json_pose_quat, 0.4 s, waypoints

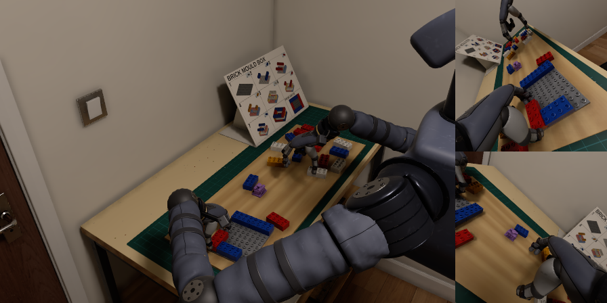R 480 -171 107, 0 0 -100, 98 20 0, 75, tips 15 2 124, 24 91 125, 6 92 125, -10 40 66, -22 39 60. L 516 179 40, 0 0 -100, -18 98 0, 58, tips 16 -12 124, 24 -84 125, 7 -84 125, -10 -43 55, -22 -42 51. Camera -77 727 852, 58 -60 -55, -73 -68 -4
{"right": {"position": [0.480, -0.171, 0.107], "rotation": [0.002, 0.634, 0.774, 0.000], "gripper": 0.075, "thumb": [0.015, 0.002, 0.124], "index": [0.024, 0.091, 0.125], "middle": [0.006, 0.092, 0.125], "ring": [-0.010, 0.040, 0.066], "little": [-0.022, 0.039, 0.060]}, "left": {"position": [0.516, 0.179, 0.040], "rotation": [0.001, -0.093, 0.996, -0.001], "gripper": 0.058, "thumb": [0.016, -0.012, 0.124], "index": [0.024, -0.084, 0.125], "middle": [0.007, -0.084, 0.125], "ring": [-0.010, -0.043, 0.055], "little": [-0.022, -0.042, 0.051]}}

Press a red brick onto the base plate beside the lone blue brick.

{"right": {"gripper": 0.076, "thumb": [0.014, 0.002, 0.124], "index": [0.024, 0.092, 0.125], "little": [-0.021, 0.039, 0.058]}, "left": {"position": [0.516, 0.179, 0.030], "rotation": [0.000, -0.084, 0.996, 0.000], "gripper": 0.043, "thumb": [0.017, -0.044, 0.117], "index": [0.023, -0.068, 0.124], "middle": [0.006, -0.067, 0.121], "ring": [-0.010, -0.043, 0.056]}}
